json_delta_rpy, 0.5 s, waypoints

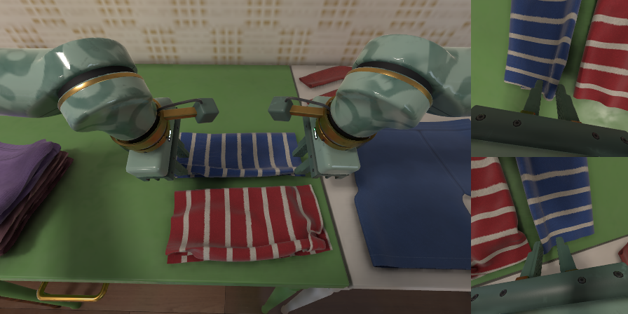R 499 -121 844, 31 13 -94, 95 1 31, 24. L 495 100 845, 32 -14 -94, -95 1 -32, 24. Base. Head 0 50. Camera 244 0 1159, 64 0 -77, 0 -100 0

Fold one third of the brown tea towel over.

{"right": {"position": {"x": 11.3, "y": 0.9, "z": 41.6}, "rotation": {"roll": -5.6, "pitch": -1.1, "yaw": 12.4}, "grip": 0.25}, "left": {"position": {"x": 12.0, "y": 11.1, "z": 44.3}, "rotation": {"roll": 5.4, "pitch": -1.1, "yaw": -12.4}, "grip": 0.24}, "base": {"forward": 0.1, "left": -0.2, "turn_left": 0.0}}
